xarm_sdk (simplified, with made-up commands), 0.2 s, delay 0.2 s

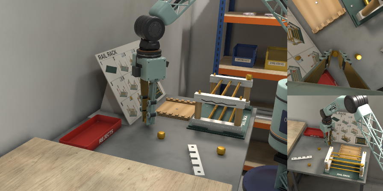R 852 -313 840, -2 0 -100, 34 94 0, 26. Base. Camera 1700 452 1316, -69 -65 -32, -69 72 3
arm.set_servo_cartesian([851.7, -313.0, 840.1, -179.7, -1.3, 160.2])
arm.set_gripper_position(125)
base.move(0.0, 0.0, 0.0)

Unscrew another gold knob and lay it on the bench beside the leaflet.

arm.set_servo_cartesian([854.2, -314.1, 827.8, -179.9, 0.0, 159.2])
arm.set_gripper_position(73)
base.move(0.0, 0.2, 0.0)
